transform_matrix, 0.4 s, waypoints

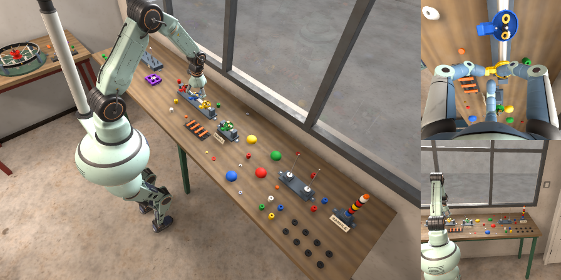R 466 14 119, 2 1 -100, 82 -58 1, 23, tips 0 -19 132, 17 10 133, -17 10 132. Base. Camera -192 -851 1021, 42 49 -76, 76 -65 0
matrix: 0.579 0.815 0.017 0.466 0.815 -0.579 0.006 0.014 0.014 0.010 -1.000 0.119; gripper: 0.023; thumb: 0.000 -0.019 0.132; index: 0.017 0.010 0.133; middle: -0.017 0.010 0.132
base: 0.000 0.000 0.000

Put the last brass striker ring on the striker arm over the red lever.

matrix: 0.797 0.603 0.013 0.394 0.603 -0.797 0.002 -0.108 0.012 0.006 -1.000 0.102; thumb: 0.000 -0.019 0.133
